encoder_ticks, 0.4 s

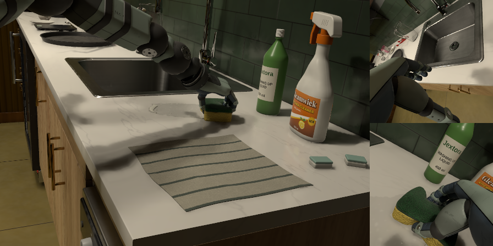R joints 107 6 -35 54 -5 -6 65, 721 -471 930, 43 4 -90, 52 -83 20, 38, tips 13 13 105, 17 64 105, 3 64 106, -11 69 102. L joints 147 -14 49 61 56 -39 -11, 560 -50 1177, 0 0 -100, -100 0 0, 81, tips 13 10 103, 18 -89 104, 3 -89 105, -11 -90 102. Torso joints 698. Camera -187 -701 1212, 89 30 -33, 35 -93 8
3263,2116,1648,2667,1986,1985,2782,38,13,13,105,17,64,105,3,64,106,-11,69,102,3723,1887,2604,2741,2690,1609,1928,81,13,10,103,18,-89,104,3,-89,105,-11,-90,102,698

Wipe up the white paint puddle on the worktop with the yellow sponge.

3319,2042,1664,2818,2013,2045,2795,23,13,22,104,17,60,105,3,59,105,-11,68,102,3723,1887,2603,2740,2690,1609,1928,81,13,10,103,18,-89,104,3,-89,105,-11,-90,102,698
